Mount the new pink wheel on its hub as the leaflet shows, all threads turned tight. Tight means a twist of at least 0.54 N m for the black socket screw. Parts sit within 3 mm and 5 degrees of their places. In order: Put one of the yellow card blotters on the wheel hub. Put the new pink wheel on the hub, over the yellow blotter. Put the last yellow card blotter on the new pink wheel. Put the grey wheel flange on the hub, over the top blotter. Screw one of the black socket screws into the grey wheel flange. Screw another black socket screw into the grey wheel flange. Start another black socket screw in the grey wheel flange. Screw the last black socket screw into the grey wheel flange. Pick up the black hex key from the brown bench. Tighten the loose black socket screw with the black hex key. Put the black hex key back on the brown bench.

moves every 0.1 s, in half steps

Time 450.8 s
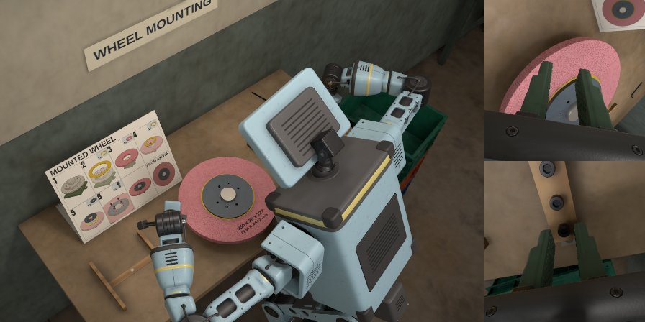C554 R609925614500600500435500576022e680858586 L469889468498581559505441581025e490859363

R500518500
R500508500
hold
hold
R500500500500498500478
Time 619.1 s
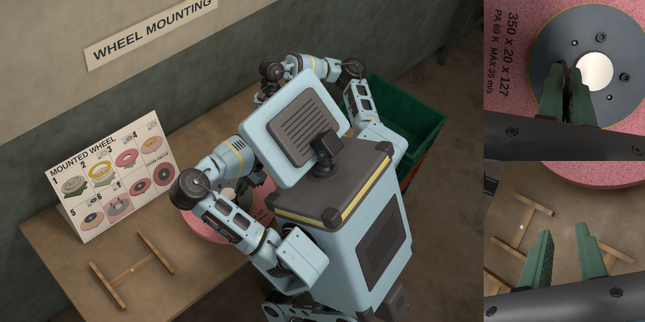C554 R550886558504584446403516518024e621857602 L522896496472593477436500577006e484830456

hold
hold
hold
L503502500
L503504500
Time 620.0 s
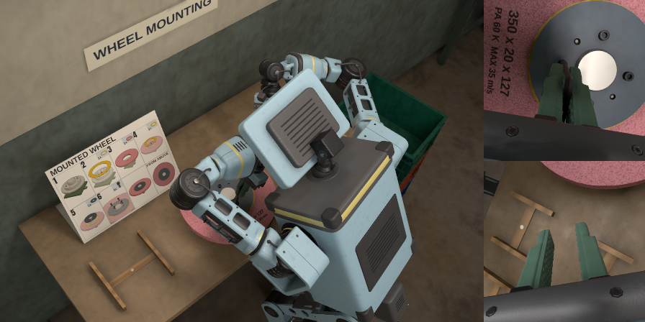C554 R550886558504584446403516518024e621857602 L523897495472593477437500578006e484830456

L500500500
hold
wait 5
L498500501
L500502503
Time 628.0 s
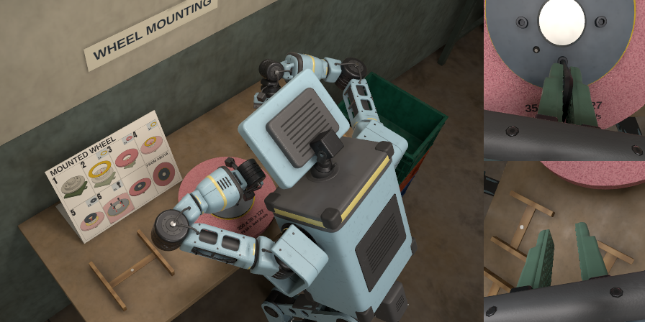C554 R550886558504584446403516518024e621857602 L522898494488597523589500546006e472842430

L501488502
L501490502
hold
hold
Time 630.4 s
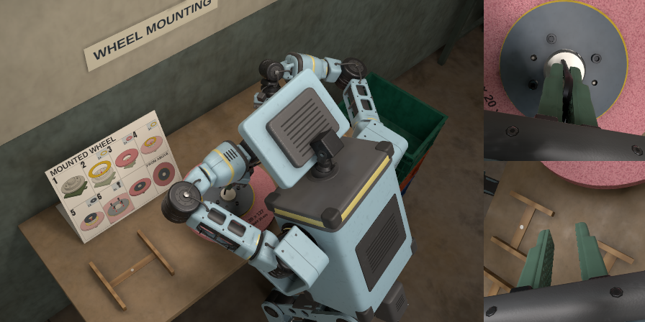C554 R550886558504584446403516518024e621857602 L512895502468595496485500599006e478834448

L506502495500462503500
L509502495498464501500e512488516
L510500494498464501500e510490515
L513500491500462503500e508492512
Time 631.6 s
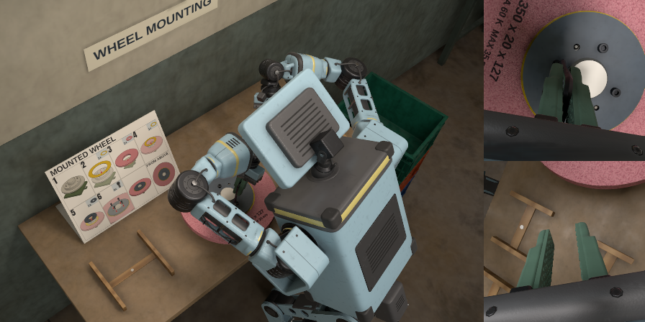C554 R550886558504584446403516518024e621857602 L521896496479593471418499557006e483831455

L505500496
L502500499500496500500
hold
hold
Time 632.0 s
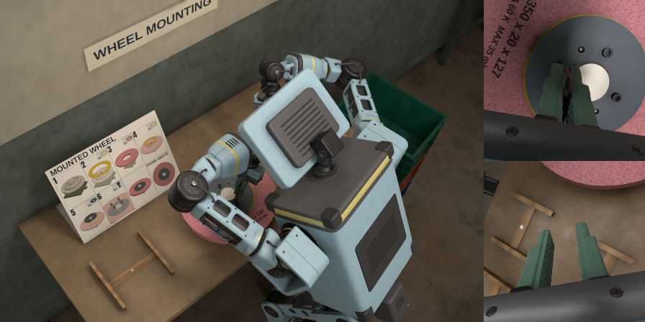C554 R550886558504584446403516518024e621857602 L522896495481593470415499552006e483831455

hold
L501502502
L504504505498498501500
L504506505
L501506502499498498500
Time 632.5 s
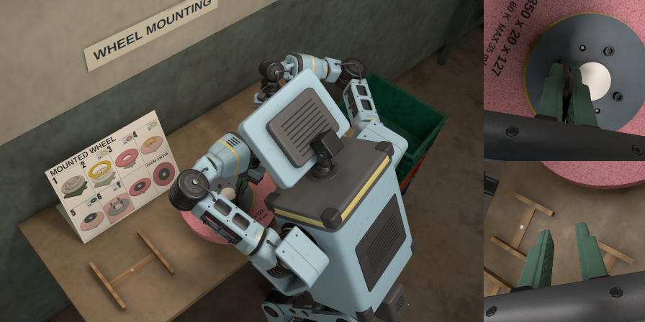C554 R550886558504584446403516518024e621857602 L522897496481593469414499552006e483832456

L500506500
L500506500
L500500500
hold
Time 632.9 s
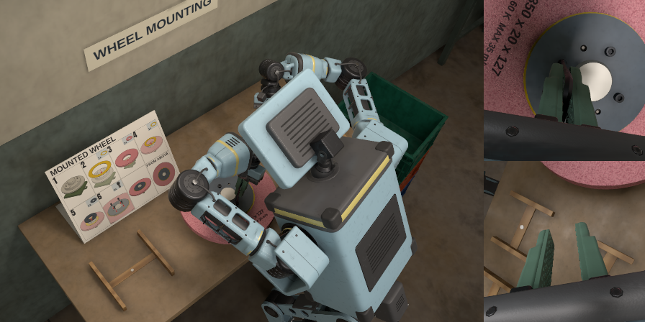C554 R550886558504584446403516518024e621857602 L522897496481593469414500551006e483832456

hold
hold
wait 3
L501502502501500502500
hold
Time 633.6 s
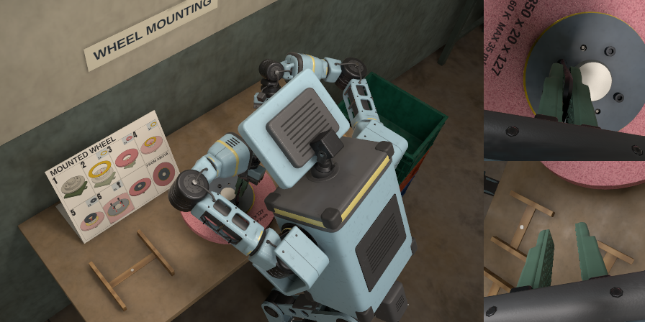C554 R550886558504584446403516518024e621857602 L522897496481593469414499551006e483832456

L503504503
L501504504
L501504504
L501502504
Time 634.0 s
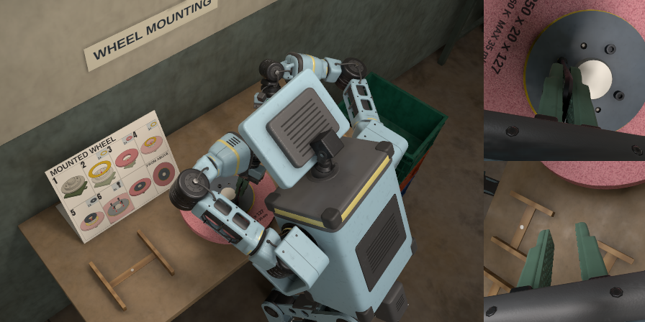C554 R550886558504584446403516518024e621857602 L523898497481593469414499551006e483832457

L503502503
L501502504
L501502502506500498500
L500502500512500495500
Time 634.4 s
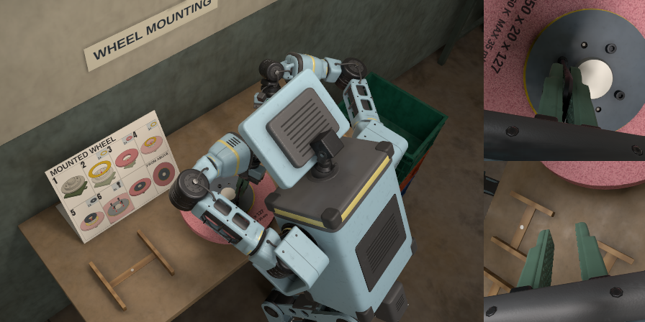C554 R550886558504584446403516518024e621857602 L523898497481594471414499551006e483832457

L500502497515500493500
L497504497513500491500
L497502497509500492500
L499500498
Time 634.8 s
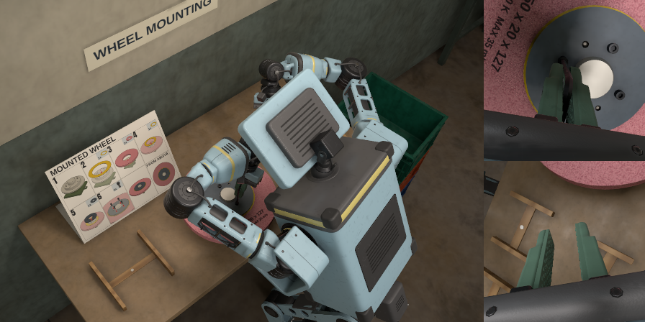C554 R550886558504584446403516518024e621857602 L522898496486597478414499551006e480834451

hold
hold
L500502500500508500500
L500502500500518500500
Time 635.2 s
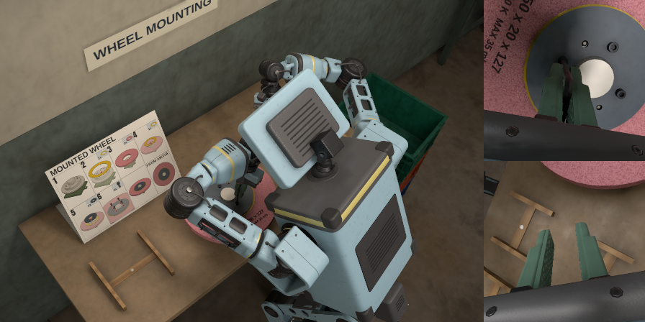C554 R550886558504584446403516518024e621857602 L522898496485597478416499554006e480834451

L500502500500522500500
L500502500500520500500
L500502500500520500500
L500502500500520500500
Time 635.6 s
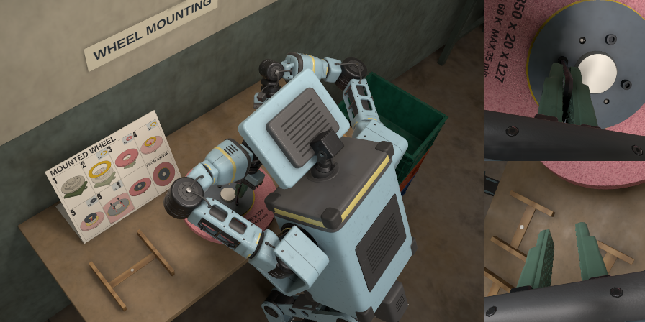C554 R550886558504584446403516518024e621857602 L522898496482596481426499567006e480834451

L500502500500522500500
L500502500500522500500
L499502498502520499500
L499502498502520499500
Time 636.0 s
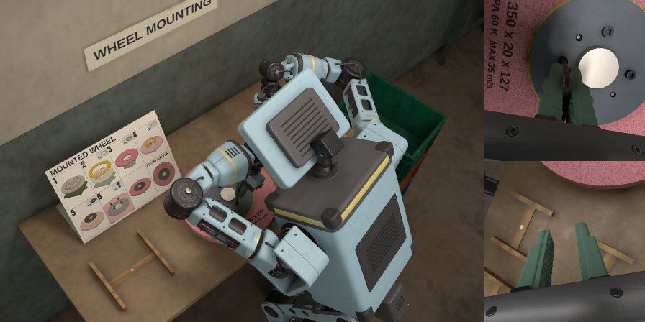C554 R550886558504584446403516518024e621857602 L522898495479597484437499578006e479835451

L500502500500520500500
L500502500500520500500
L500502500500522500500
L500502500500522500500e502496499
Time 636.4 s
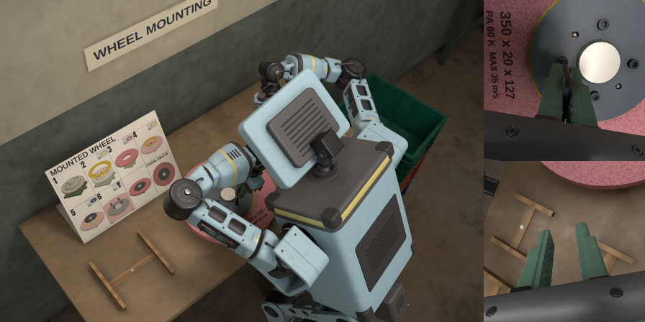C554 R550886558504584446403516518024e621857602 L522898495477597488450499587006e479835451

L500502500500520500500
L500502500500520500500
L500502500500520500500
L500502500500520500500
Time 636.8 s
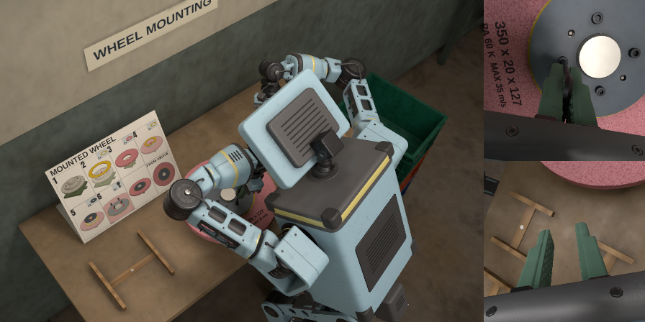C554 R550886558504584446403516518024e621857602 L523898495475596491464499593006e479835450

L499502498502522499500
L499502498502522499500
L500502500500520500500
L500502500500520500500
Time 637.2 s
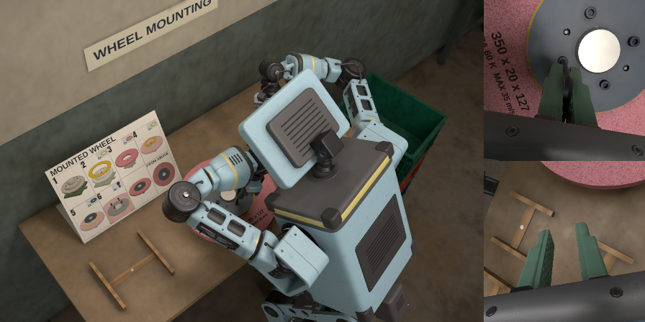C554 R550886558504584446403516518024e621857602 L523898495474596495479499598006e478836449

L500502500500520500500
L500502500500520500500
L500502500500522500500
L500502500500522500500
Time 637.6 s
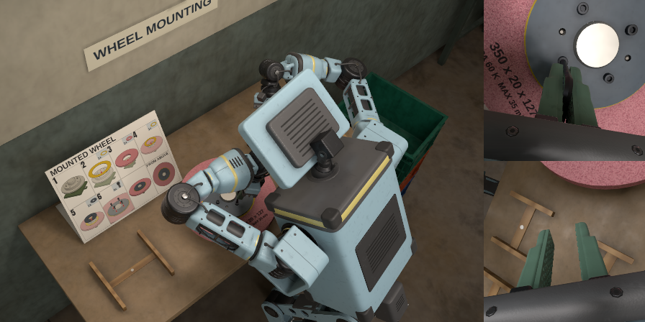C554 R550886558504584446403516518024e621857602 L523898495473596500495499600006e478836448

L500502500500520500500
L500502500500520500500e498496491
L498502501499520498500
L497502500500522497500
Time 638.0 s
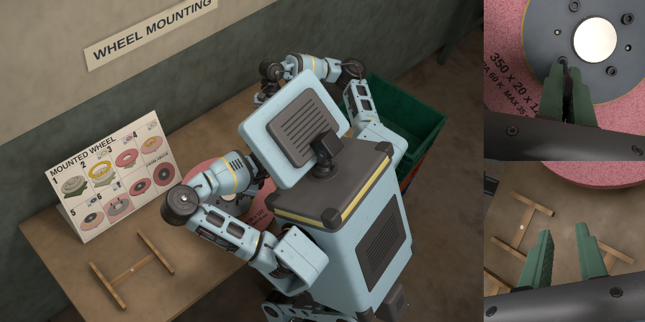C554 R550886558504584446403516518024e621857602 L523898495474596503510500599006e477836446

L499502498502522499500
L500502500501520502500
L500502500500520500500
L500502500500520500500
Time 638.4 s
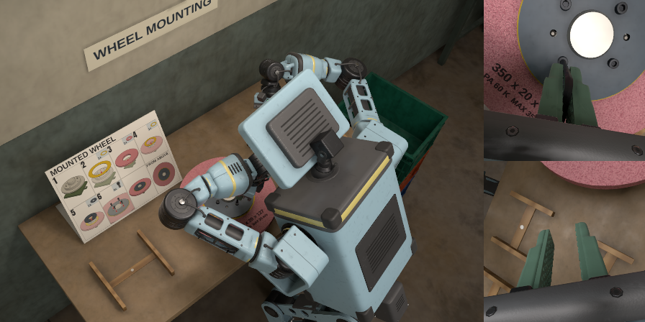C554 R550886558504584446403516518024e621857602 L523898494475596508526499597006e476837444

L500502500500520500500
L500502500500522500500
L500502500500522500500
L500502500500520500500
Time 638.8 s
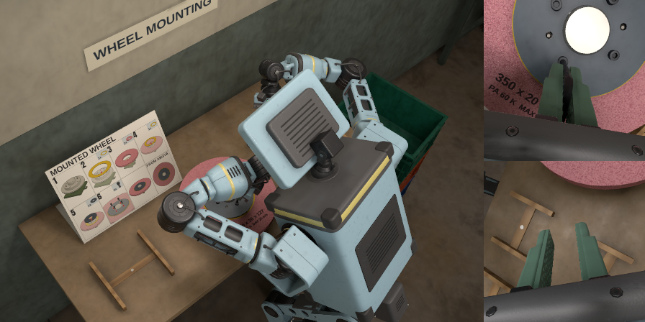C554 R550886558504584446403516518024e621857602 L523898494476596512541499591006e475838442

L498502501499520498500
L498502501499520498500
L498502501502520499500
L498502501502522499500
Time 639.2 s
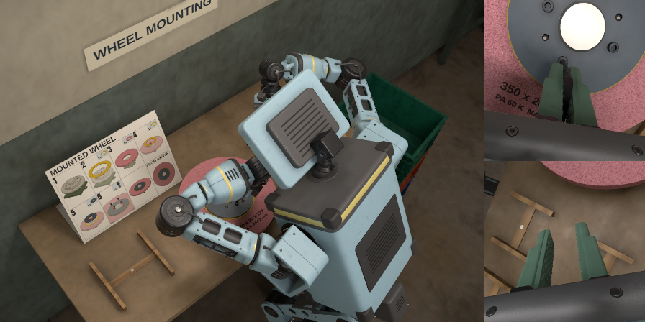C554 R550886558504584446403516518024e621857602 L522898494478596515554499584006e474839439

L498502501500522500500e497500487
L498502501500520500500
L498502501500520500500
L500502503500520500500
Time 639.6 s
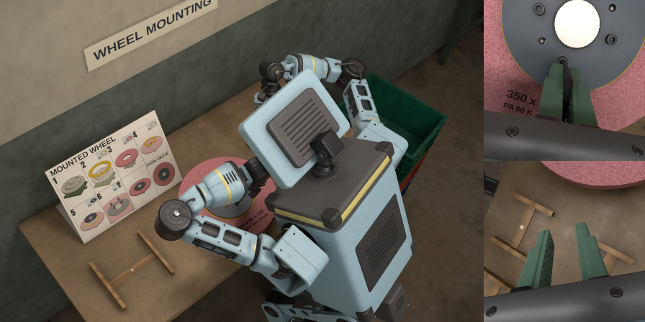C554 R550886558504584446403516518024e621857602 L522898494481597517567500574006e473840437

hold
L500502500503504500500
hold
hold
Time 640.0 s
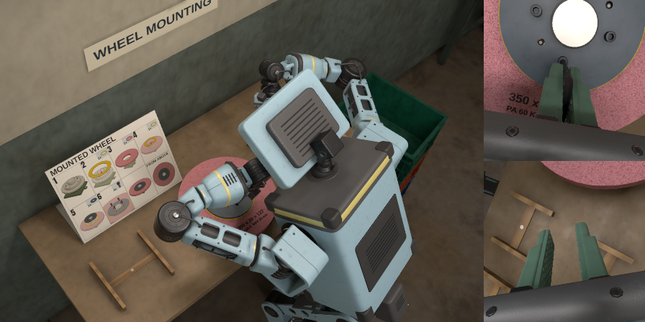C554 R550886558504584446403516518024e621857602 L522898494481596519570500572006e473840436

hold
L500500503499498498500
L500500503499496498500
L500496503
L500492503
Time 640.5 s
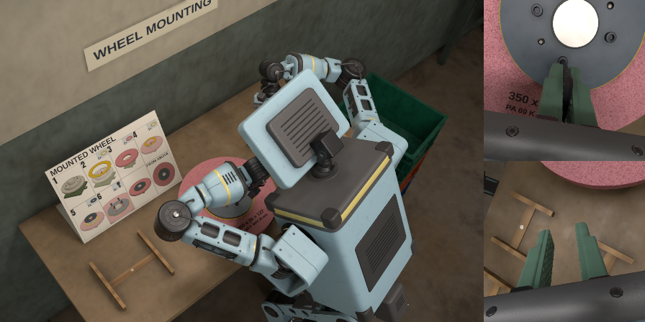C554 R550886558504584446403516518024e621857602 L522898494481597518568500573006e473840436

L501488502
L500488500
L500492500
hold
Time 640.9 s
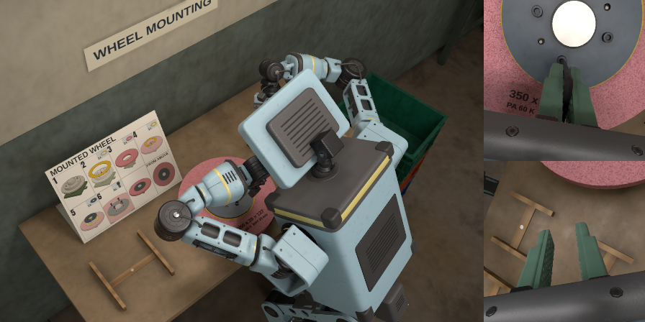C554 R550886558504584446403516518024e621857602 L522896494481597518568499573006e473839436

hold
hold
L495496504501492502500
L489494509501484502500
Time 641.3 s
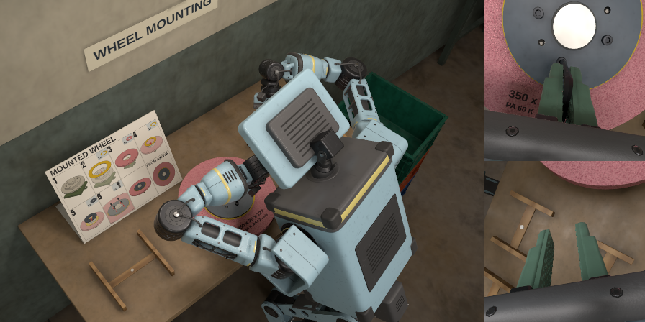C554 R550886558504584446403516518024e621857602 L522896495481596518567499575006e473839436

L482496513501476502500
L479498515503470503500
L477500520501466504500
L479500518501464504500e510484521
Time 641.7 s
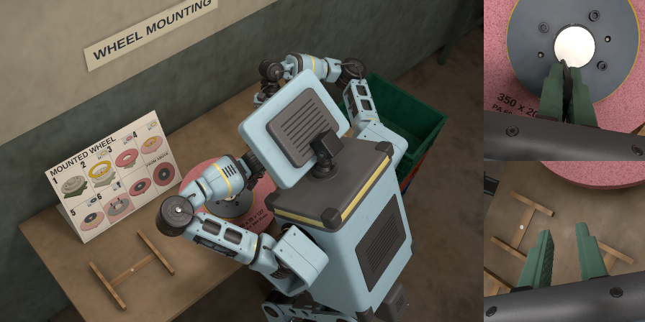C554 R550886558504584446403516518024e621857602 L517895499475596513546500589006e474838439

L482500516501464504500e509486519
L485498510503464503500
L493500504503464503500
L500500503501464504500
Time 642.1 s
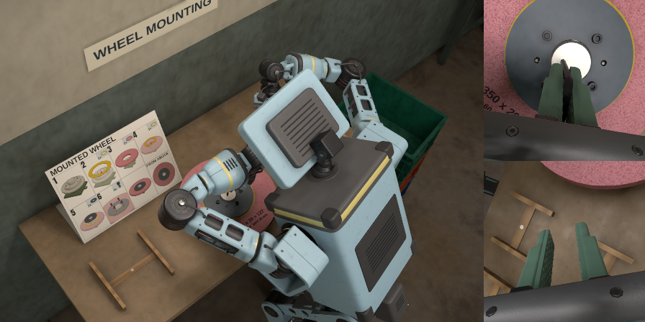C554 R550886558504584446403516518024e621857602 L515895500469595507521499598006e476836443

L506500498501464504500
L512502492501464504500
L515502487500464503500
L521502485500464503500
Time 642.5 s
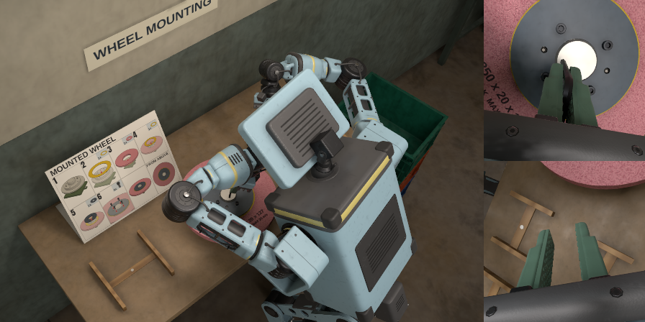C554 R550886558504584446403516518024e621857602 L517896499466594500497499600006e479834448

L523502483498466504500
L524502482498468504500e515486524
L519502486500474503500e513488518
L513502491501482502500e509490511
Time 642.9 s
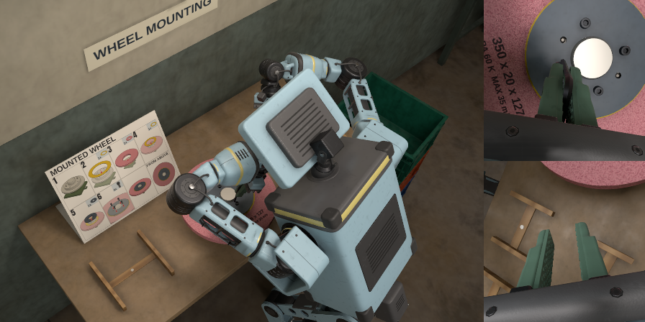C554 R550886558504584446403516518024e621857602 L522896495465593491473499596006e482832453

L506502495500490500500e504496505
Le501500502
hold
hold
L501500502
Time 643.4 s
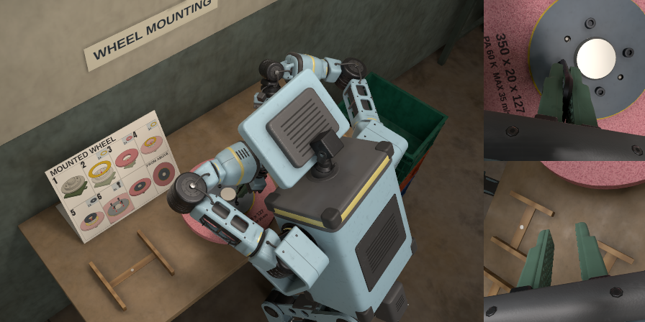C554 R550886558504584446403516518024e621857602 L522896495465593490469499595006e482832454

L504502502500498500500
L504506502
L501506502
L500506500
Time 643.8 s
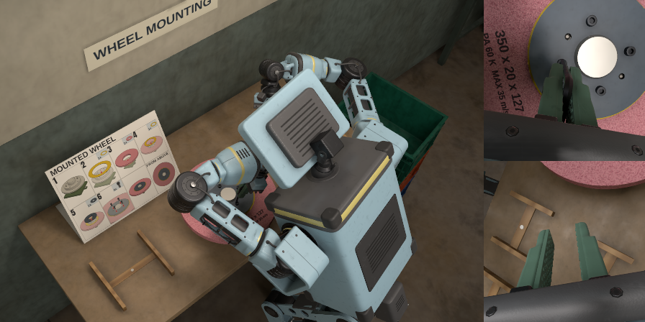C554 R550886558504584446403516518024e621857602 L523897495465593489468499595006e482832455

L500506500
hold
L500500500
hold
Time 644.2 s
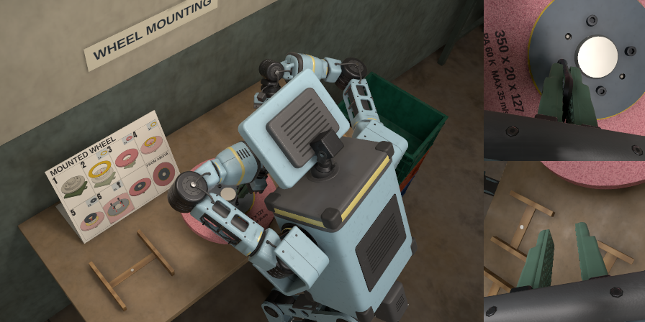C554 R550886558504584446403516518024e621857602 L523897495465593489468499595006e482832455

hold
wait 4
L500502503499500498500
L503504503
hold
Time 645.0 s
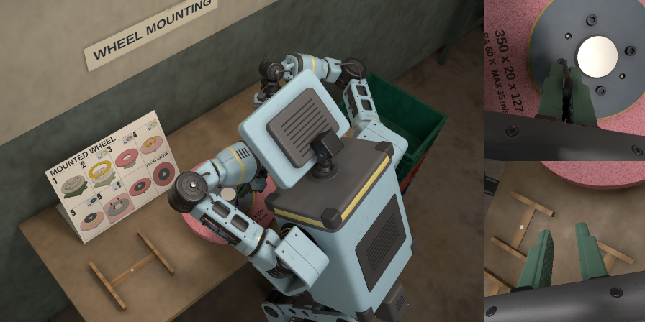C554 R550886558504584446403516518024e621857602 L523897495466593489468500595006e482832455

L503504500502502499500
L504504502
L504504502
L504502502
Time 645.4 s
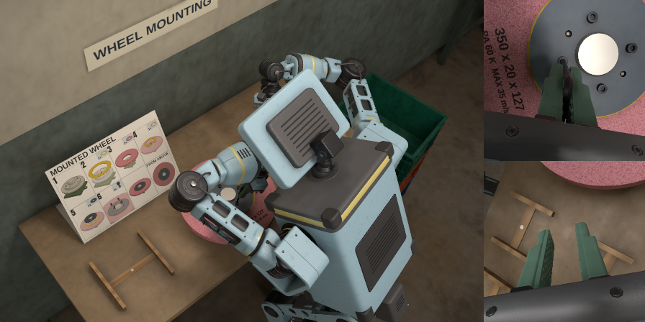C554 R550886558504584446403516518024e621857602 L524898496466593489469500595006e483833456

L503500500502500496500
L501500502503500492500
L498502501504500486500
L497504500505500485500
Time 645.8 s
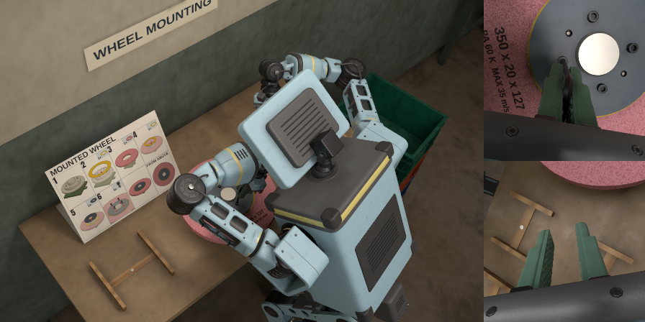C554 R550886558504584446403516518024e621857602 L523898495470595490469500595006e481834453

L497504500505500488500
L497500500503500492500
L497500500
L500500500
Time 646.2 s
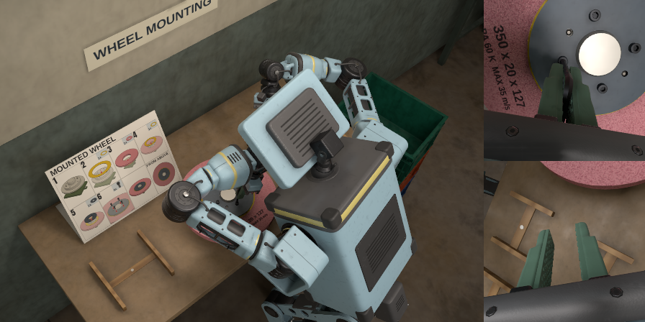C554 R550886558504584446403516518024e621857602 L522898495476597492469500595006e478836449

hold
hold
L500500500500508500500
L500502500500518500500
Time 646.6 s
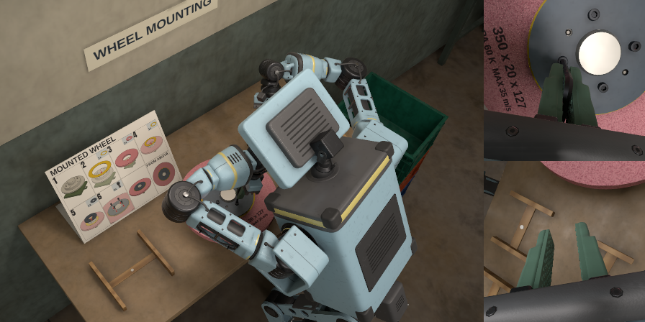C554 R550886558504584446403516518024e621857602 L522898495475597493473500596006e478836449

L500502500500522500500
L500502500500520500500
L500502500500520500500
L500502500500520500500
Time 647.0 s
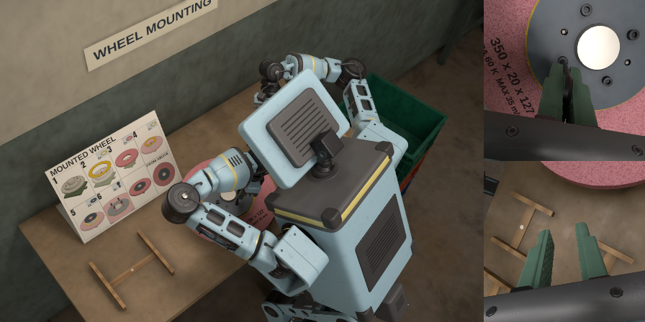C554 R550886558504584446403516518024e621857602 L523898495474597497488500599006e478837448

L500502500502520499500
L500502500500522497500
L500502500499522498500
L500502500500520500500
